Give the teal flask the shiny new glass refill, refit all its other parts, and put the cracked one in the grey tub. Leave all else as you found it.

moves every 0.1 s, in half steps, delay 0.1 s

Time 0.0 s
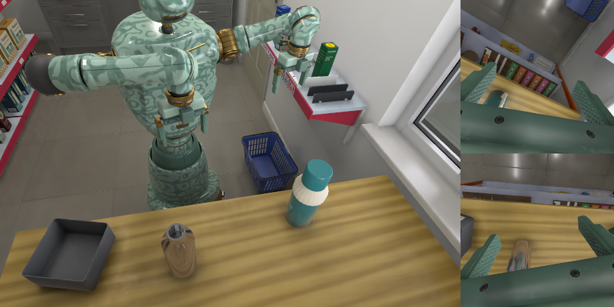C547 R477627385500600500587500549110e405580383 L561624450500600500587500550110e578590517

hold
L494498497
L485498492
L466500482
R498498502 L447500472
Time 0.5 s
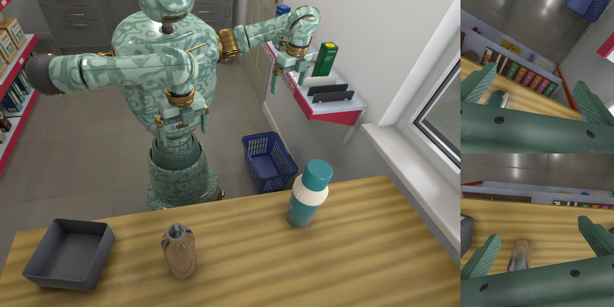C547 R477627385500600500587500549110e405580383 L559624448500600500587500550110e578590516

L428498459
L413498452
L404500446
L402500444
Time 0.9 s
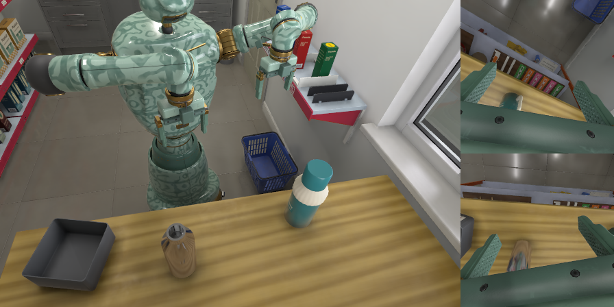C547 R477627385500600500587500549110e405580383 L541624438501600500587499550110e574582501

L409498449
L421498456
L439498467
L460500477
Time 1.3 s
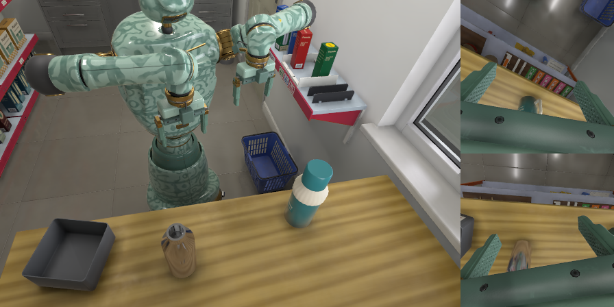C547 R477627385500600500587500549110e405580383 L524624429501600500587499550110e567576487

L479500489
hold
hold
L500498500
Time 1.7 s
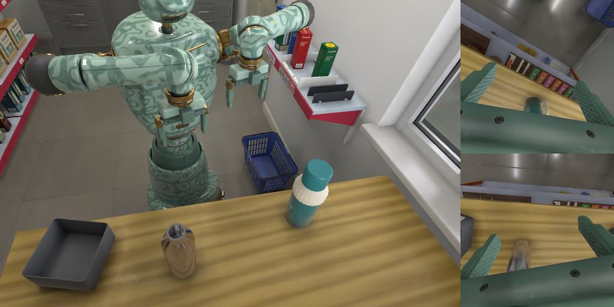C547 R477627385500600500587500549110e405580383 L521624428500600500587500550110e566575485

hold
R500494502 L500494500
R498482502e497480508 L500482504e493478507
R498466504e496462514 L498466504e488456513
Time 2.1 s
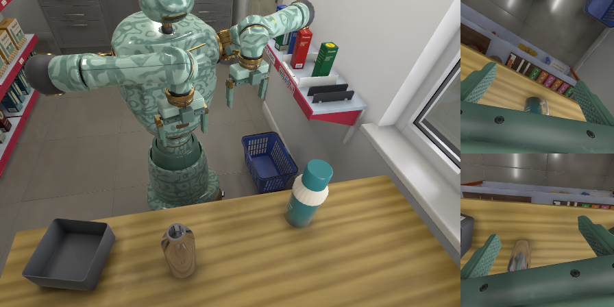C547 R477626385500600500587500549110e405580383 L522624427500600500587500550110e566575485

R497450506498500500500e496448518 L497452506498500500500e484442516
R498444504e500446518 L498444504e482438516
R500442500e500446518 L500442502e482440514
R500450498e498450516 L500450500e485446508
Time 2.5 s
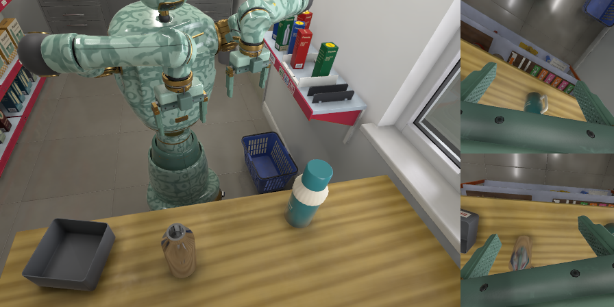C547 R476614386500600499587500549110e404567388 L521612428500600499587500550110e562561489

R500454500e498450516 L500454500e487450507
R500458502e498454514 L500458500e489452507
R500456502e499454512 L500456500e489454507
R500458500e499456512 L500458500e489454505
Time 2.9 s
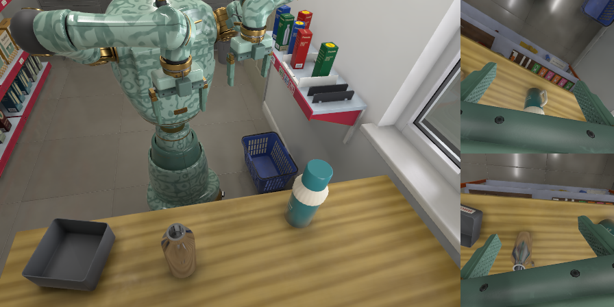C547 R477605386500600499587500549110e405557391 L521602428500600499587500549110e559551490

R500456498e501454512 L500456500e489454505
R500458498e501456512 L500458500e489454505
R500466500e499460508 L500466500e492460501
R500482500e500472504 L500482500e496470500
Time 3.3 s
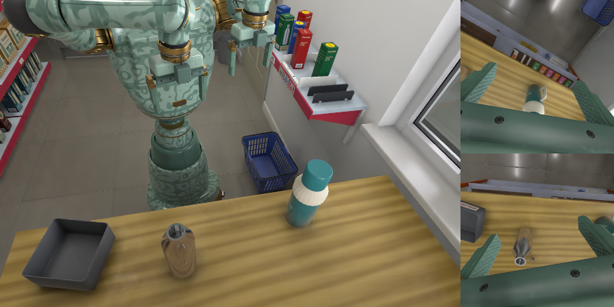C547 R477596386500600499587500549110e405548393 L521594428500600499587500550110e557542491

Re500488500 L500494498500500500500
hold
R500500500
hold
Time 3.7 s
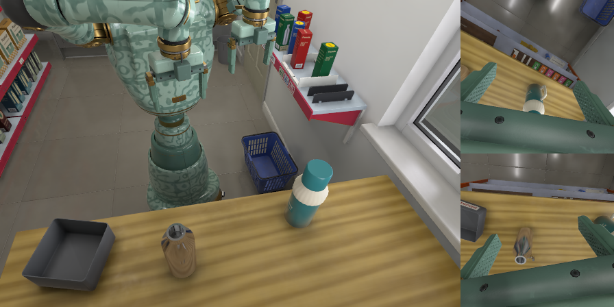C547 R477596385500600499587500549110e405547393 L522594427500600499587500550110e557540491

hold
hold
R500498500 B502501500
B504503499
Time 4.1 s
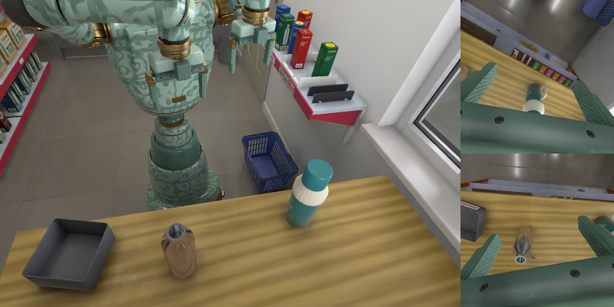C547 R477596385500600499587500549110e405547393 L522593427500600499587500550110e557540491

B506504499
B508505498
B510507498
B512508497
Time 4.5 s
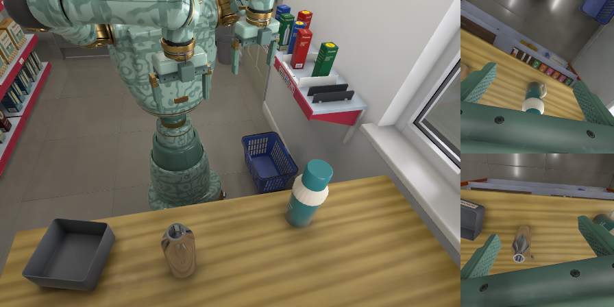C547 R480596383500600499587500549110e408547391 L525593425500600499587500549110e561540489

B514509497
B516510497
B518512497
B520513496
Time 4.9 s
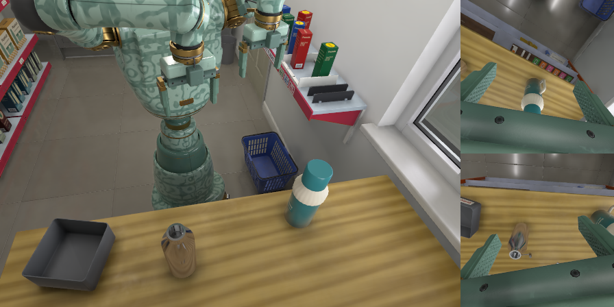C547 R486596379500600499588500548110e414547388 L531593421500600499588500548110e568540484

B521514495
B523515495
B524516495
B525516495
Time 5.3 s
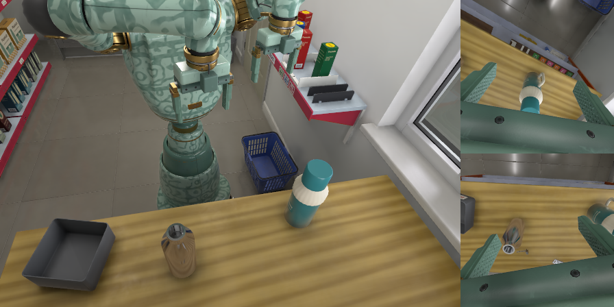C547 R494596374500600499588500547110e422547383 L540593414500600499588500547110e577540477

B526517495
B527518495
B528518494
B529518494
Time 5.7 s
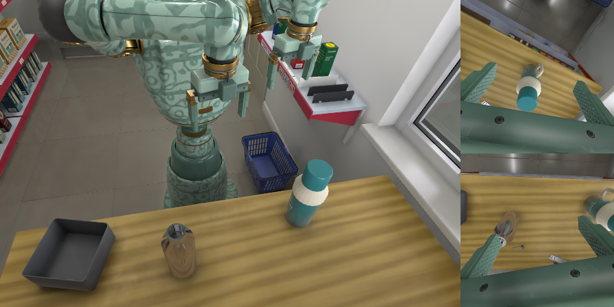C547 R504596367500600499589500545110e432547378 L550593407500600499589500546110e589540469

B529519494
B529519494
B529519494
B529519495
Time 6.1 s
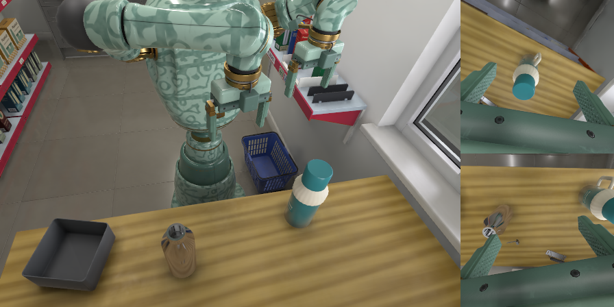C547 R514596359500600499590500544110e443547371 L561593398500600499590500544110e601540460

B529519495
B528518494
B528518494
B527518494
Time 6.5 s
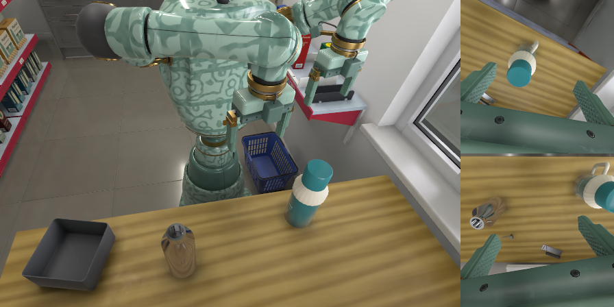C547 R524596351500600499591500542110e453547364 L572593390500600499590500543110e613540450

B526517495
B525516495
B524515495
B522515495
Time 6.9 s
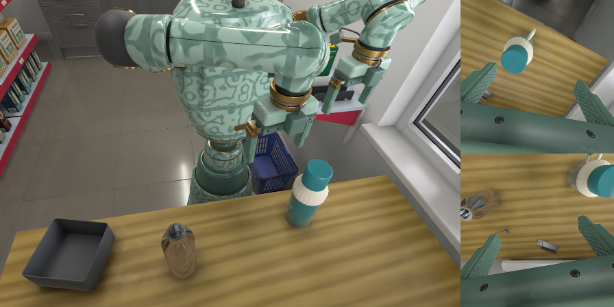C547 R532596345500600499591500541110e460547360 L581593383500600499591500542110e621540444

B521514496
B519513496
B518512497
B516510497
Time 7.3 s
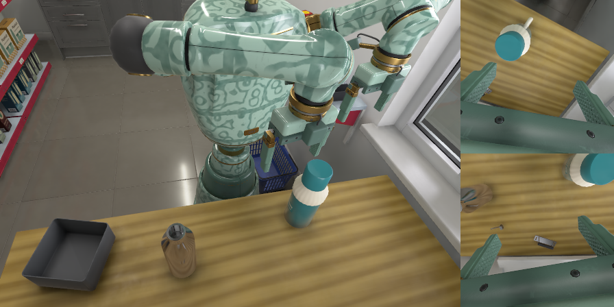C547 R540596338500600499592500540110e470547354 L589593376500600499592500540110e631540436

B514509497
B512508497
B510507498
B508505499
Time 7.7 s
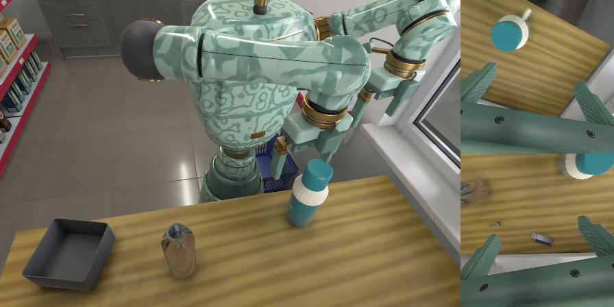C547 R545596335500600499592500539110e474547351 L594593372500600499592500540110e636540431

B506504499
hold
B502501499
hold
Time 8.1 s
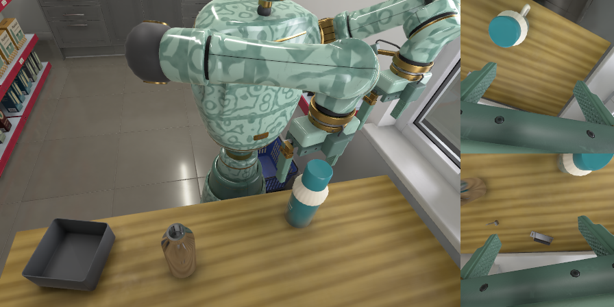C547 R546596334500600499592500539110e475547350 L595593370500600499592500539110e638540430

hold
hold
L500504502502498502500
L502510504503496506500
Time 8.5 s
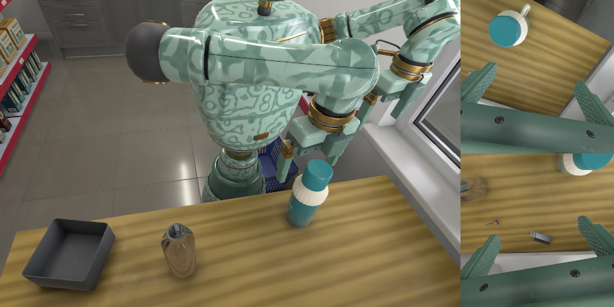C547 R546596334500600499592500539110e475547350 L595594370500600500592500540110e638540430

L504520504505492511500
L505528505508486515500
L507538505510482519500
L509546507511480523500
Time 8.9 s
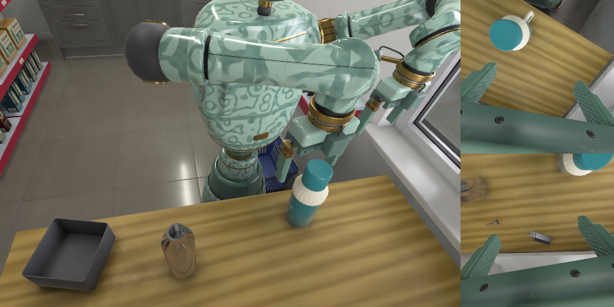C547 R546596334500600499592500539110e475547350 L596599371489599505587507548110e642545430

L509550507513478526500
L509550507515478528500
L507548507515478528500
L505548507513478528500
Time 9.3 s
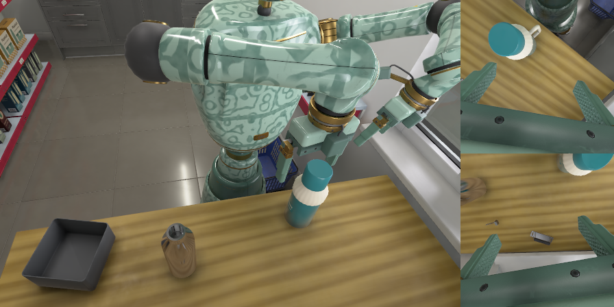C547 R546596334500600499592500539110e475547350 L598610372469594511576518562110e648555431

L504548504513476526500
L504548504513476526500
L504548504513478526500
L502548504513478528500e523566509
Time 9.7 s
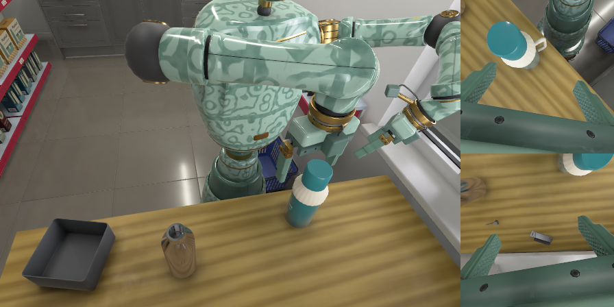C547 R546596334500600499592500539110e475547350 L599620373450585513561524576110e653565433

L500548502515478528500e523580513
L500548502515478526500e519582512
L498550502513478526500e514582514
L496548500513478526500e512580521
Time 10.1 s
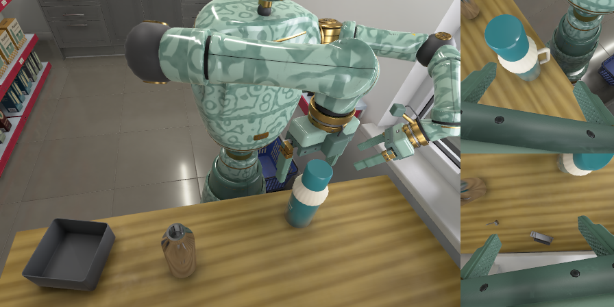C547 R546596334500600499592500539110e475547350 L599631373432572513543525587110e657581435

L498548500513476526500e507580523
L496546500513476526500e502578520
L496548500513478528500e497580522
L496548500513478528500e493580521
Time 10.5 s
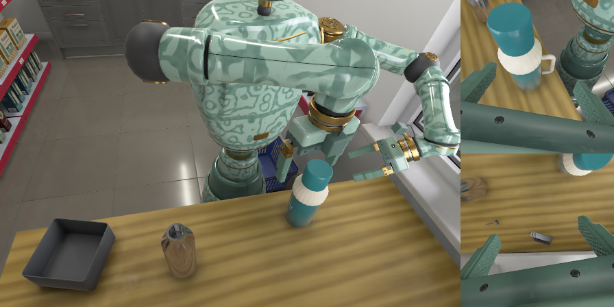C547 R546596334500600499592500539110e475546350 L598641373418557507523523595110e658598440

L496548498513478526500e489580525
L496548498513478526500e483580524
L494548497515478526500e477580523
L494548497515478528500e473578525
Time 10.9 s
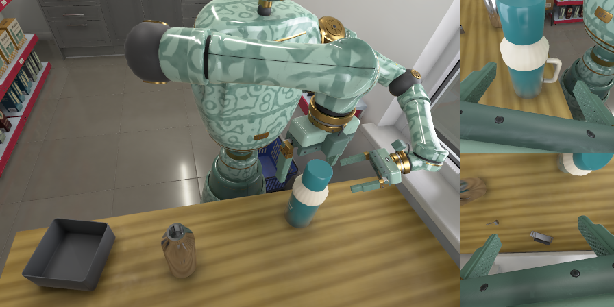C547 R546596334500600499592500539110e475547350 L598651372408540498504515599110e654614444

L496548496513476526500e471576527
L498546498513478526500e467570526
L498540498512480521500e467560520
L498532498510484519500e470548517
